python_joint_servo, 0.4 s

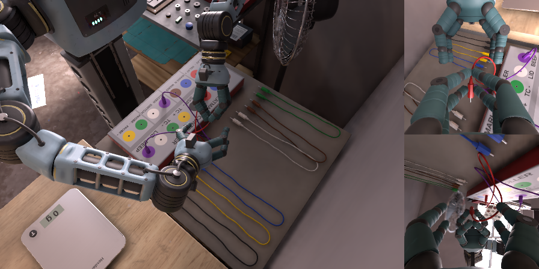R joints 86 35 -105 65 -23 74 -20, 515 -74 141, -29 81 -50, -90 -42 -15, 84, tips 19 -50 131, 19 51 131, -19 50 131, -19 -50 131. L joints 93 39 -102 115 -115 40 -70, 489 -24 146, 39 -57 -73, -90 -42 -15, 0, tips 19 6 130, 19 -7 131, -19 -14 131, -19 10 131. Torso joints 731. Base. Camera 745 -327 751, -34 35 -87, 77 64 -4
right.servo_j([1.509, 0.616, -1.828, 1.136, -0.399, 1.284, -0.348])
right.gripper.move(0.084)
right.move_thumb(0.019, -0.050, 0.131)
right.move_index(0.019, 0.051, 0.131)
right.move_middle(-0.019, 0.050, 0.131)
right.move_ring(-0.019, -0.050, 0.131)
left.servo_j([1.623, 0.672, -1.789, 2.005, -2.001, 0.700, -1.224])
left.gripper.move(0.000)
left.move_thumb(0.019, 0.006, 0.130)
left.move_index(0.019, -0.007, 0.131)
left.move_middle(-0.019, -0.014, 0.131)
left.move_ring(-0.019, 0.010, 0.131)
torso.move(0.731)
base.move(0.000, 0.000, 0.000)

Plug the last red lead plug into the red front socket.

right.servo_j([1.510, 0.615, -1.828, 1.139, -0.399, 1.282, -0.345])
right.gripper.move(0.085)
left.servo_j([1.624, 0.677, -1.789, 2.005, -1.995, 0.698, -1.232])
left.move_thumb(0.019, 0.005, 0.130)
left.move_index(0.019, -0.004, 0.129)
left.move_middle(-0.019, -0.006, 0.129)
left.move_ring(-0.019, 0.005, 0.129)
